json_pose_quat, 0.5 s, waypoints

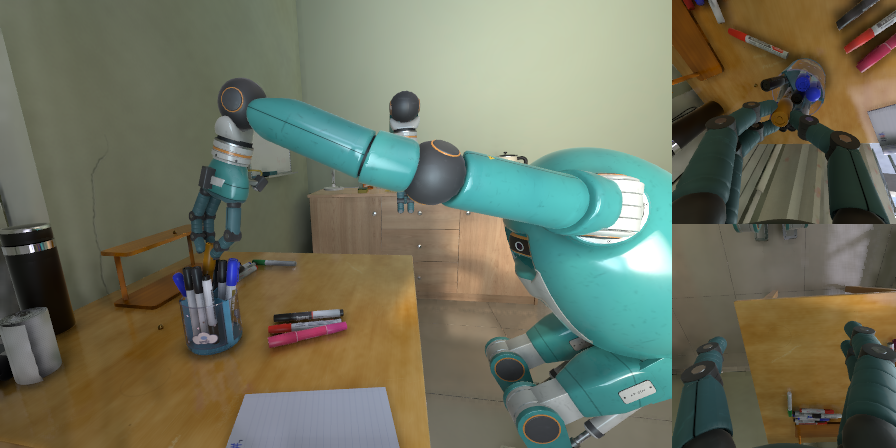R 437 37 183, -1 0 -100, 0 100 0, 126, tips 0 -75 146, 12 74 147, -12 74 147. L 756 402 169, 34 4 -94, -86 41 -29, 9, tips 0 13 145, 12 -15 147, -12 -12 146. Camera 444 833 303, 22 -95 -21, -98 -21 -5
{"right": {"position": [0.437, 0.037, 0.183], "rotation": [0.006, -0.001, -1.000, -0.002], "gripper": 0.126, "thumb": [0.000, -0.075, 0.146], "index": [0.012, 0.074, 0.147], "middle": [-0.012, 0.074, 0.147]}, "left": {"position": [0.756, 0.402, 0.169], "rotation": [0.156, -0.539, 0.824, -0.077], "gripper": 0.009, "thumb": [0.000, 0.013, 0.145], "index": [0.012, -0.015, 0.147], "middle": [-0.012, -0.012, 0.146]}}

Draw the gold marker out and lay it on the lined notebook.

{"left": {"position": [0.724, 0.396, 0.263], "rotation": [0.189, -0.491, 0.848, -0.061], "gripper": 0.000, "thumb": [0.000, 0.004, 0.142], "index": [0.012, -0.005, 0.144], "middle": [-0.012, -0.006, 0.144]}}
